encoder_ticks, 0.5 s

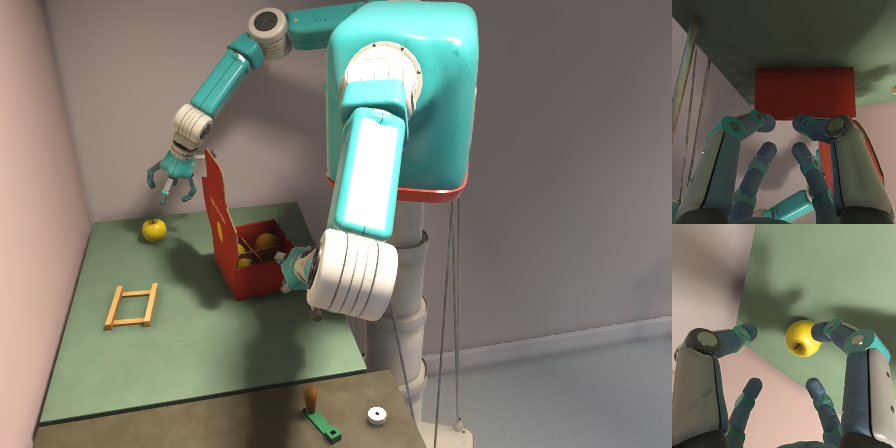R joints 87 17 -113 66 70 -52 -14, 586 -88 129, 45 -12 -88, -9 98 -18, 67, tips 0 -40 123, 40 0 123, 0 41 123, -40 0 123. L joints -6 68 -66 132 -35 -15 16, 194 171 105, 45 -72 -52, 39 69 -61, 25, tips 0 20 123, 20 0 123, 0 -19 123, -20 0 123. Torso joints 564. Base. Camera -93 1146 733, 18 -87 -46, -98 -20 0
3043,2237,766,2800,2843,1461,1890,67,0,-40,123,40,0,123,0,41,123,-40,0,123,1982,2817,1298,3551,1644,1883,2226,25,0,20,123,20,0,123,0,-19,123,-20,0,123,564,0,0,2048

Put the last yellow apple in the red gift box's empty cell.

2980,2233,750,2737,2742,1644,1907,68,0,-40,123,41,0,123,0,41,123,-41,0,123,1983,2819,1298,3553,1645,1882,2225,26,0,20,123,19,0,124,0,-20,124,-19,0,124,563,0,0,2048
